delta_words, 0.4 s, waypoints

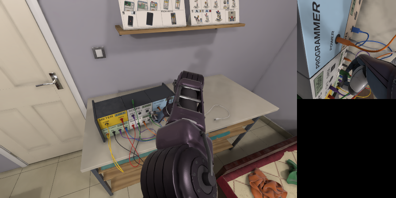R -3 565 526, -100 6 6, 7 99 9, 0, tips 15 30 91, 16 45 92, 5 38 52, -8 36 47, -19 35 43. Base. Head -66 39. Camera 1501, 0 63 78, 100 0 0

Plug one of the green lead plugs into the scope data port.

R left 4 away 7t503520487i504482486m500500500r500500500l500500500 B500500500
